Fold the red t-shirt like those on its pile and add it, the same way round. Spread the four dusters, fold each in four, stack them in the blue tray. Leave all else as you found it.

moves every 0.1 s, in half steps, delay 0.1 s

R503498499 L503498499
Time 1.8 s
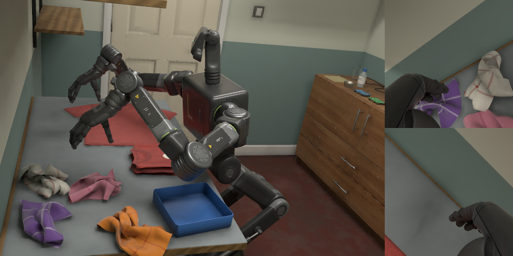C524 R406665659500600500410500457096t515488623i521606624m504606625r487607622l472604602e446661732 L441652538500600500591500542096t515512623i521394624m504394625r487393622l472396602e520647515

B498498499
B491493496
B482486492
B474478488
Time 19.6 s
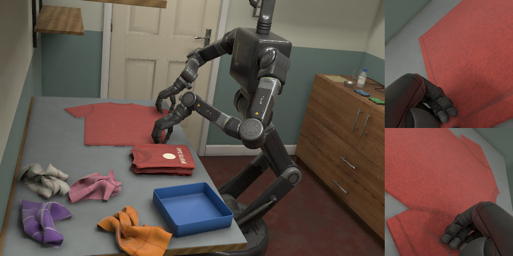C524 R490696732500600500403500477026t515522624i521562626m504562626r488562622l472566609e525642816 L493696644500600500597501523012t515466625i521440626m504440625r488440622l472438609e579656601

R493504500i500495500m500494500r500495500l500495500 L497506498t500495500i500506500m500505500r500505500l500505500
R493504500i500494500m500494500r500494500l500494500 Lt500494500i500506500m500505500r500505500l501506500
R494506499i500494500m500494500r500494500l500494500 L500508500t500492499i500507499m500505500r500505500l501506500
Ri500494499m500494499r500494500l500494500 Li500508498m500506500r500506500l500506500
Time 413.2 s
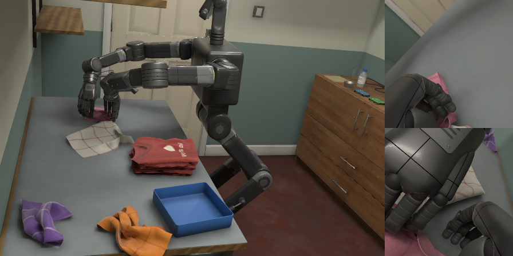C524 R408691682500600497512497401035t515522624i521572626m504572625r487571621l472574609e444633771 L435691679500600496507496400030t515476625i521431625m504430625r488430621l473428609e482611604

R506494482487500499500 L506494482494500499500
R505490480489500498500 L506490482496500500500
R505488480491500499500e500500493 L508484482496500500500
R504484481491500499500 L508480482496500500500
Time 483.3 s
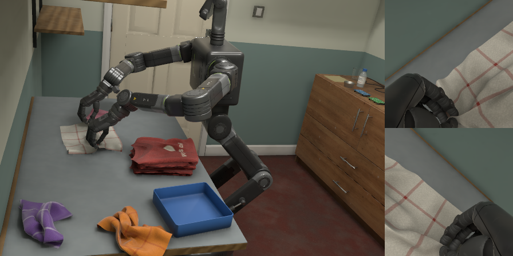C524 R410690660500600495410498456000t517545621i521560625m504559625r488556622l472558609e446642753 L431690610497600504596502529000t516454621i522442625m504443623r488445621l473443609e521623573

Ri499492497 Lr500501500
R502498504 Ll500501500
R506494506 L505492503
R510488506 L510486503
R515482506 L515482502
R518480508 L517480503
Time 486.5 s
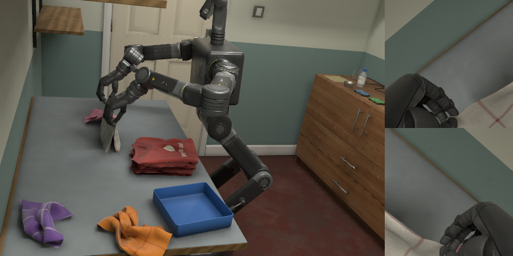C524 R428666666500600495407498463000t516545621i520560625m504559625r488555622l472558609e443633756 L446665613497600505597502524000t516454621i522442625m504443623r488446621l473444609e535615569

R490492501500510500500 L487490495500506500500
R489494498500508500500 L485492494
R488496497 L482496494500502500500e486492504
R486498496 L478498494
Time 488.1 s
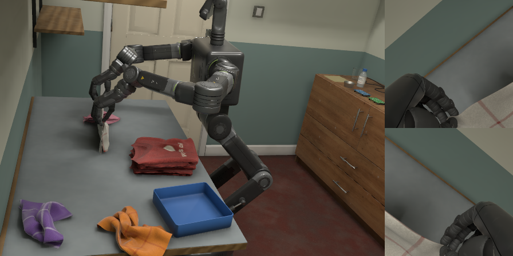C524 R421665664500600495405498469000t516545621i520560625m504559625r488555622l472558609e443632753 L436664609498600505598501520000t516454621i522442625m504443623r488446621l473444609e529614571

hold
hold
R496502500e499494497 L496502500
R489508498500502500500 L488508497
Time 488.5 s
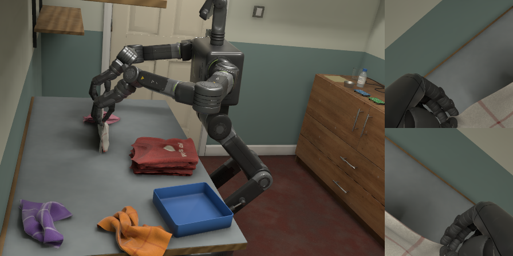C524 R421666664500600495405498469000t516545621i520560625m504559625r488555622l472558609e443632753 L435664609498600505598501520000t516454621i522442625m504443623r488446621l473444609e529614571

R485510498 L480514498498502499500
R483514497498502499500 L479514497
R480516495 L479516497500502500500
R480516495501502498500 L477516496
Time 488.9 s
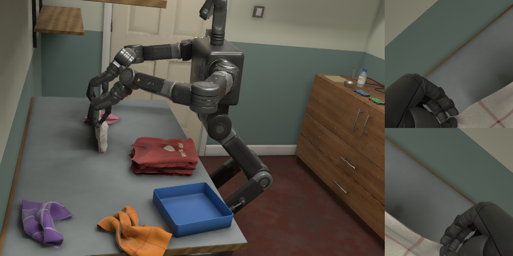C524 R417668663500600494404499471000t516545621i520560625m504559625r488555622l472558609e444633752 L431668608498600504598501519000t516454621i522442625m504443623r488446621l473444609e525615572

R477516496 L475520495501502498500
R477518496501502498500 L475520495
R475522495500502496500 L474522494500500496500
R475522495501502494500 L474522494500500493500
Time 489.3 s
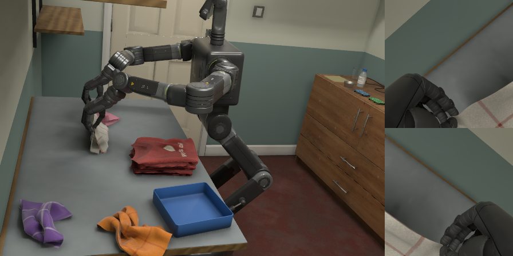C524 R413672662502600495404500472000t516545621i520559625m504559625r488555622l472558609e444634750 L427672607499600505598500518000t516454621i522442625m504443623r488446621l473444609e522616573

R475524495501500494500 L473524495500502493500
R475524495501500494500 L471526494501502494500
R473526495501502494500 L471528494501500494500
R474526494501502494500 L471526494502500492500
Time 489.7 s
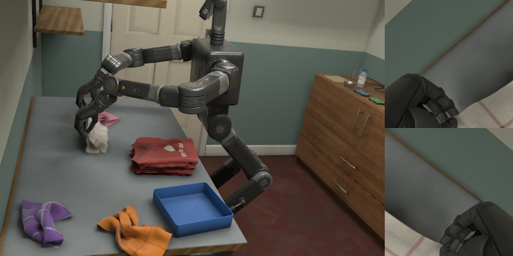C524 R407678660507600497404506472000t516545621i520559625m504559625r488555622l472558609e445636746 L420678605505600506598494517000t516454621i522442625m504443623r488446621l473444609e514619576

R474526494501500494500 L473526495501500491500e463504520
R475526495501500494500 L471526494500500493500e464504521
R474524496501502494500 L473524495501502494500
R475524495501502494500 L474524494501502494500
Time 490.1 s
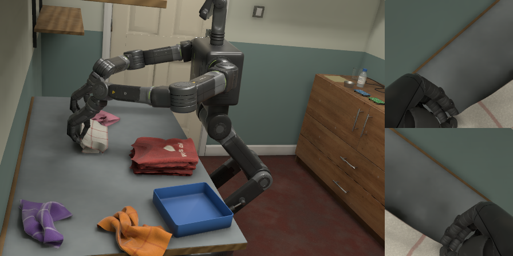C524 R402684659512599498404511473000t516545621i520559625m504559625r488555622l472558609e446637741 L414684603511599507598488517000t516454621i522442625m504443623r488446621l473444609e506620581

R475522495502500492500 L474524494501500494500
R475522495502500492500 L473522495500500493500
R477520496501500494500 L474520496500500493500
R479520497501500494500e508488463 L475518495501500494500
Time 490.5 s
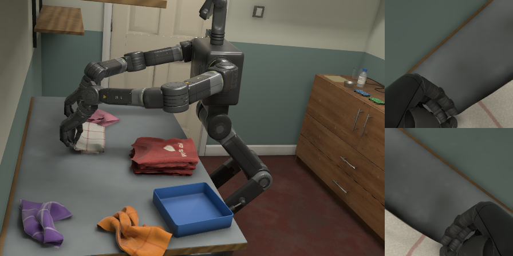C524 R397689657518598500405517474000t516545621i520559625m504559625r488555622l472558609e448637736 L409689602516598508597483516000t516454621i522442625m504443623r488446621l473444609e501622584

R479518497501500494500e510482459 L478516494501500494500
R479514497501502494500e512482456 L480516495500500493500
R481512496e517492456 L481514496
R485510498502500497500e521494457 L483510497500500496500
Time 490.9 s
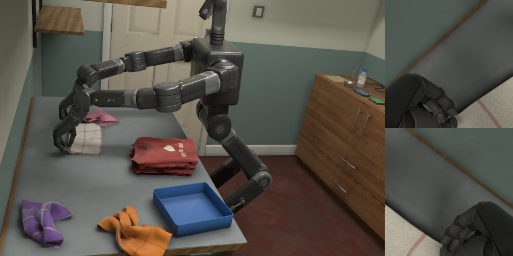C524 R392693656523597501406522474000t516545621i520559625m504559625r488555622l472558609e450634726 L404693600522597509596477516000t516454621i522442625m504443623r488446621l473444609e493626591

R493504500e514494469 L491504499
hold
hold
L501496503
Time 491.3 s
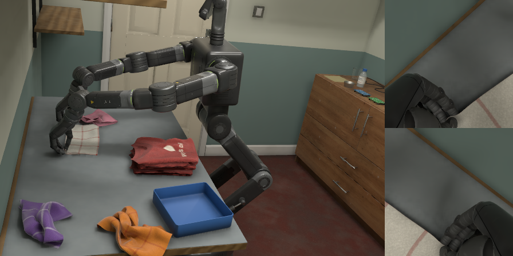C524 R390695656524597502406524474000t516545621i520559625m504559625r488555622l472558609e452633723 L402695600523597509596476516000t516454621i522442625m504443623r488446621l473444609e492626593

hold
hold
hold
R503498502t501507498i500494498m500497499r500501500l500501500 Lt501494498i499507497m500499500r500498500l500498500
Rt500495501i500501500m500503500r499508500l500507501 Lt500506501i499499499m500494501r500492501l499492501
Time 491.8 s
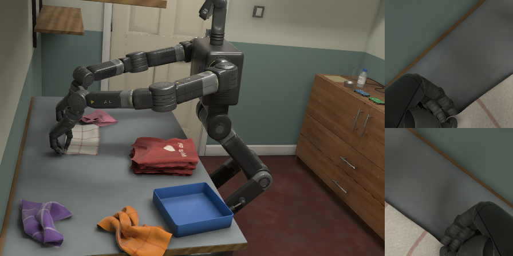C524 R390695656524597502406524474000t516545621i520559625m504559625r488555622l472558609e452633723 L402695600523597509596476516000t516454621i522442625m504443623r488446621l473444609e491626593

Rt499482503i501509501m500510501r500512500l500511501 Lt500519503i499490500m500488502r500485501l500487500
Rt499478503i501512501m500512501r500509500l501514500 Lt500524504i499488501m500487502r500489500l500486500
Rt499482502r500510500l501508499 Lt500519502i500489501m500491501r500491499l500490499
Rl500505499 Lr500494499l500494500
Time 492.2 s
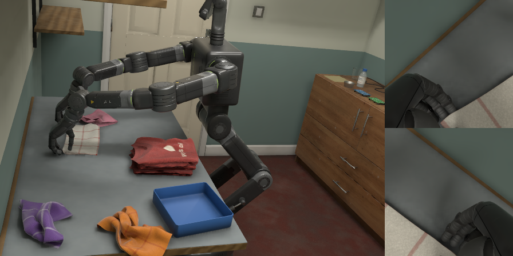C524 R390695656524597502406524474030t515525624i521570626m504570626r488567622l473572609e452633723 L402695600523597509596476516029t515475624i521431625m504431625r488432622l472429609e491626593

Rl500502500 Lt500503500i500497500m500497500r500496500
Li500498500
Li500498500m500498500
Rm499500500
hold
Li500498501m500498501
hold
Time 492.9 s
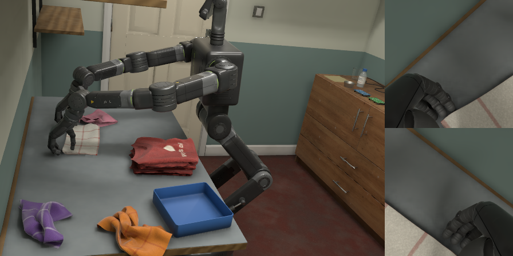C524 R390695656524597502406524474034t515522624i521571626m503571626r487572622l472574609e452633723 L402695600523597509596476516034t515478624i521429626m504429625r488428622l472426610e491626593

hold
R501496503m501500500 L502496501
R499494502 L499494502i500497500
R499490502 L497492501
R499488502 L497490501i500499500m501500500
L499490502i500501500m500501500
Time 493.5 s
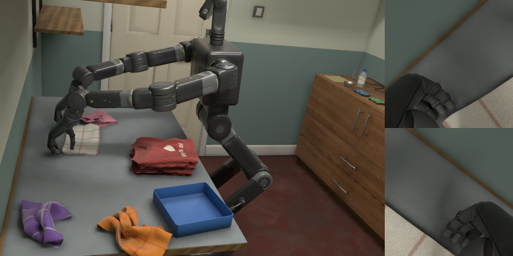C524 R390694655524597502406524474034t515522624i521571626m504571626r487572622l472574609e452633722 L401694600523597509596476516036t515478624i521427626m504427626r488428622l472426610e491626594

Li500502500
hold
L503496502
hold
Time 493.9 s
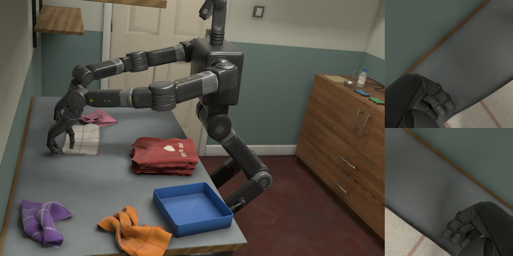C524 R390693655524597502406524474034t515522624i521571626m504571626r487572622l472574609e452632722 L401693600523597509596476516035t515478624i521428626m504428626r488428622l472426610e491626594

hold
R502496504
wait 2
R504496505
hold
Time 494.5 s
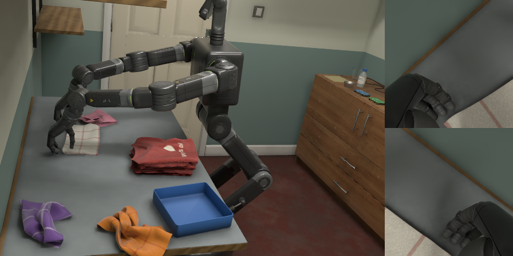C524 R390693655524597502406524474034t515522624i521571626m504571626r487572622l472574609e452632722 L401693600523597509596476516035t515478624i521429626m504428626r488428622l472426610e491626594

hold
R502498504
hold
R503494502 L501494503
R502478501 L499478502
R499460502e497474501 L499462502
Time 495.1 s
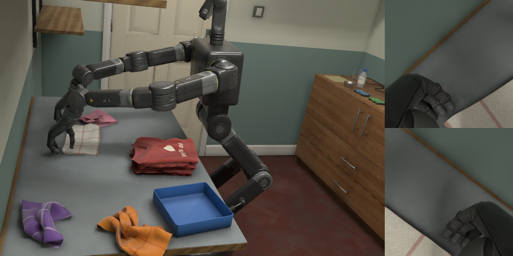C524 R390693655524597502406524474034t515522624i521571626m504571626r487572622l472574609e452632722 L401693600523597509596476516035t515478624i521429626m504428626r488428622l472426610e491625594

R501458503499494502500e493474508 L501456503499500502500
R502466504498488503500e490484517 L503462502498502503500
R508478502497482505500e489496526 L507466500499502506500
R509480501495478509500 L512470500498504508500
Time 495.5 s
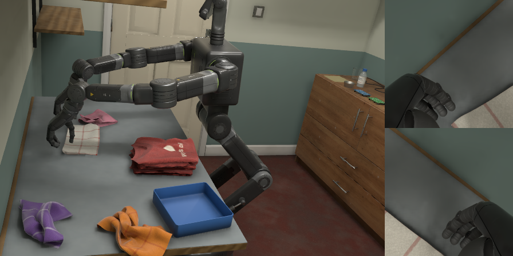C524 R389686655523597502407523470034t515522624i521571626m504571626r487572622l472574609e450628725 L401686599522597508596477516035t515478624i521429626m504428626r488428622l472426610e492622592

R514480499494474510500 L518470497497504510500
R520484498495472509500 L523472497497504510500
R525484496497470510500 L526474495496504511500
R527486493496468511500 L530476492496506511500
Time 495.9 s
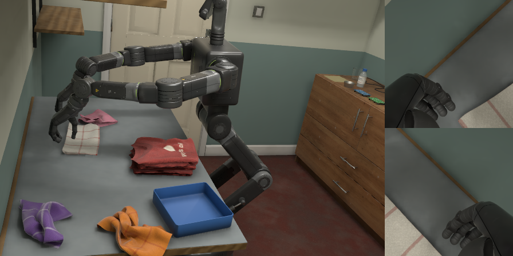C524 R392683654516599503414515452034t515522624i521571626m504571626r487572622l472574609e446629734 L404680598515599505598485513035t515478624i521429626m504428626r488428622l472426610e499619585

R529488494494468510500 L537478489497506510500e544488468
R530490492494468510500 L538478490498506511500e549488468
R533490492494468510500 L540478491497504512500
R532492489494466510500 L541478489496504511500
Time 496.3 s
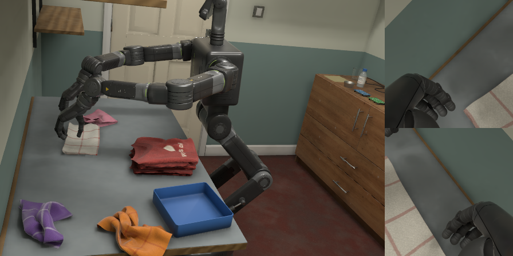C524 R397681652507600502426506433034t515522624i521571626m504571626r487572622l472574609e445631741 L411676596507600503599493510035t515478624i521429626m504428626r488428622l472426610e510617578

R529496490495466509500 L541478489497506510500
R527496490495466509500 L538476490497506510500
R525498489494466506500 L537478489498506508500
R525500489492466502500e500508507 L537476492500504504500
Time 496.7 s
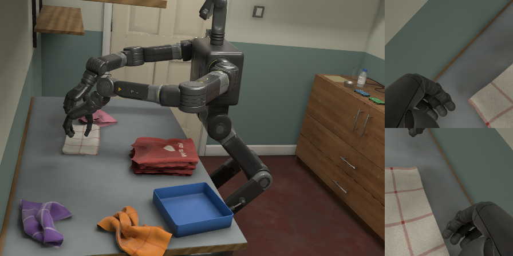C524 R403680650500600499444499417034t515522624i521571626m504571626r487572622l472574609e445633744 L418672593499600500600501506035t515478624i521429626m504428626r488428622l472426610e520617573

R524500486492468502500 L539478493501504503500
R524500486492468502500 L539478493500504504500
R525502485492468502500 L540480491500506504500
R524504484492470502500 L540480491500506504500
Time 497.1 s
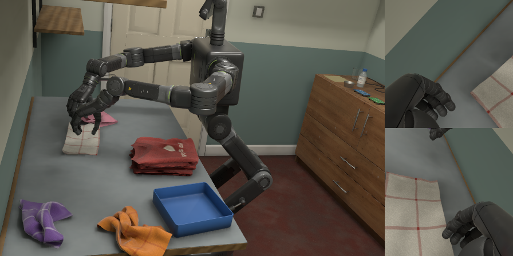C524 R408681646499600494465494406034t515522624i521571626m504571626r487572622l472574609e445635744 L426668591496600499600504503035t515478624i521429626m504428626r488428622l472426610e529616571

R523506485495472501500 L539482493501504503500
R522506487495474501500 L536482494501504503500
R520506486495474501500 L535484495501504503500
R520506486495476501500 L534486494501502503500
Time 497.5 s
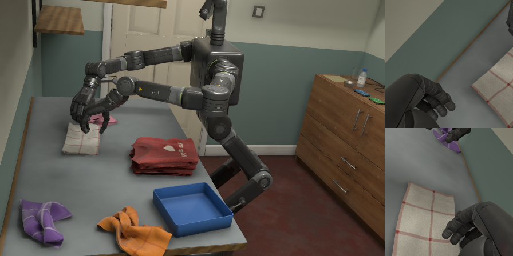C524 R412682642500599490484490402034t515522624i521571626m504571626r487572622l472574609e446639742 L433665589493600500600507500035t515478624i521429626m504428626r488428622l472426610e538616569

R519504488495478501500 L531488495501502503500
R515504490495482501500 L528488496
R510504494 L519492500499502502500
hold
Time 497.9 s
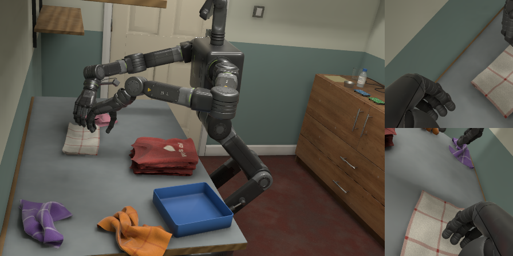C524 R415684639500599486499486401034t515522624i521571626m504571626r487572622l472574609e448641739 L439663587492600500600508498035t515478624i521429626m504428626r488428622l472426610e544616568

hold
R501496503500500500500
hold
R501494510500502500500 L500498507500504500500
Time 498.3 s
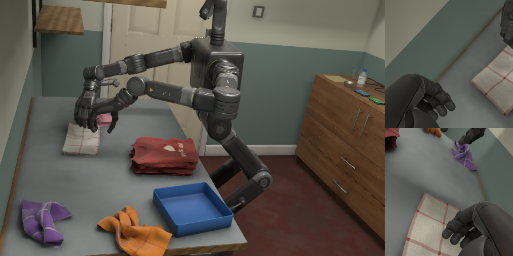C524 R415684639501599486499486401034t515522624i521571626m504571626r487572622l472574609e448641739 L439663587491600500600509498035t515478624i521429626m504428626r488428622l472426610e544616568

R504488525500506500500 L499500518501508503500
R504482540500510500500 L498502527501514503500
R506478548500512500500e488488560 L498504534500516504500
R508478553500514500500 L496506537500518504500
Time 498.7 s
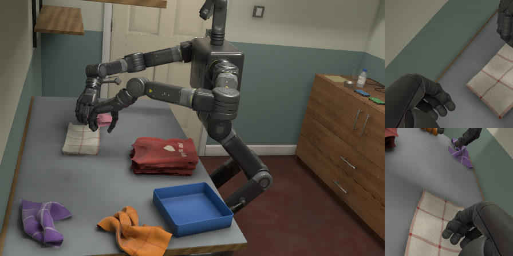C524 R416681646499599486493486401034t515522624i521571626m504571626r487572622l472574609e446640748 L439664591490599501599511490035t515478624i521429626m504428626r488428622l472426610e543616568

R509478559500516500500 L497508540501520505500
R510478562500516500500 L495508544501522505500
R511478564500518500500 L494508545501522505500
R513482568500518500500 L494510550501524505500e483496501
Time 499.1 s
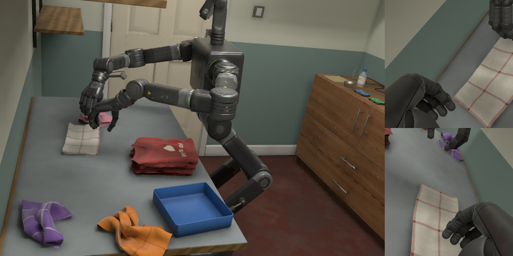C524 R418677658497599486482486403034t515522624i521571626m504571626r487572622l472574609e445638762 L437666600486599504596514475035t515478624i521429626m504428626r488428622l472426610e541617568

R517484570500518500500 L494510553501524505500e483498501
R517488573500520500500 L492510556501524505500
R517490573500520500500 L492512556502520504500
R519492574500520500500 L491512558501520503500
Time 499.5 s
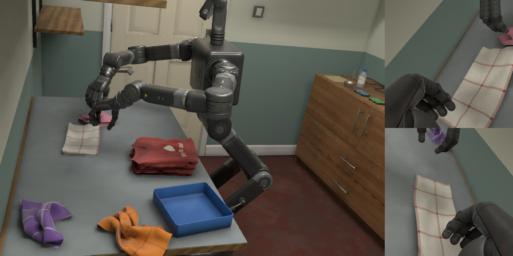C524 R421675672495599486468485406034t515522624i521571626m504571626r487572622l472574609e447638778 L436668611484598507590518460035t515478624i521429626m504428626r488428622l472426610e537618569

R522492573500520500500 L490512559502518501500
R522492573500520500500 L489512561502518501500
R522492573498520499500e526492569 L490514559502518501500
R523494572497518501500 L490514559501518503500
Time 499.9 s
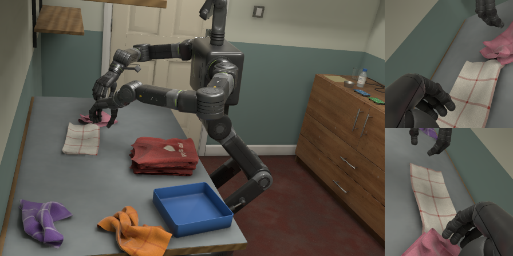C524 R424673685493599487457485411034t515522624i521571626m504571626r487572622l472574609e450638788 L434671621484598510585518450035t515478624i521429626m504428626r488428622l472426610e532619570

R524494570499518502500 L489512558501518503500
R526496566500518500500 L490512557500516500500
R525498564500518500500 L491512555500516500500
R523498560500516500500 L490512552501514503500
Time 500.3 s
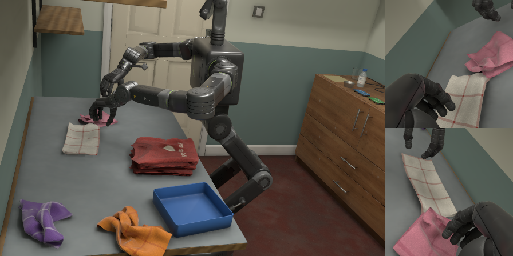C524 R430673700490599487444483419034t515522624i521571626m504571626r487572622l472574609e459637804 L431675634485598512577519439035t515478624i521429626m504428626r488428622l472426610e522621573

R523496555500514500500 L492510549501514503500e467504513
R520496549500512500500 L492508544502512501500e466502515
R520498544500512500500 L493506540502512501500
R516500532500508500500 L494508529500508500500
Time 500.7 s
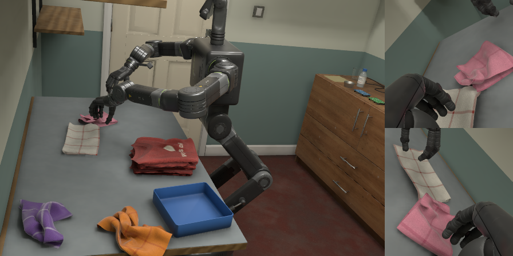C524 R434672710489599487437483425034t515522624i521571626m504571626r487572622l472574609e466635813 L429677643486598514571520433035t515478624i521429626m504428626r488428622l472426610e516623576

R509498517500504500500 L498502515
hold
hold
R501498498
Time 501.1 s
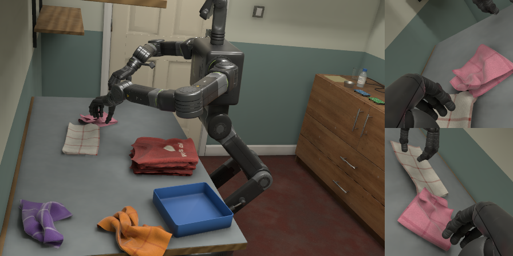C524 R435672713488599487435483426034t515522624i521571626m504571626r487572622l472574609e467635815 L429677645486598514570520432035t515478624i521429626m504428626r488428622l472426610e514623576

hold
hold
R501500498
L503498499
R501500498
